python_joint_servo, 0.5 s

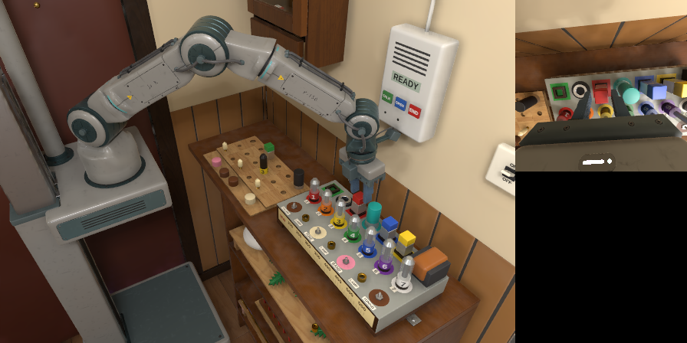R joints 43 53 7 70 0 52 -40, 584 -410 131, 14 0 -99, 2 -100 0, 36. Torso joints 581. Base. Camera 39 -954 776, 34 71 -61, 88 -46 -5
arm.servo_j([0.759, 0.920, 0.119, 1.215, -0.006, 0.904, -0.703])
arm.gripper.move(0.036)
torso.move(0.581)
base.move(0.000, 0.000, 0.000)

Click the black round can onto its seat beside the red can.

arm.servo_j([0.668, 0.821, 0.114, 1.379, -0.005, 0.830, -0.606])
base.move(0.000, 0.000, -0.001)
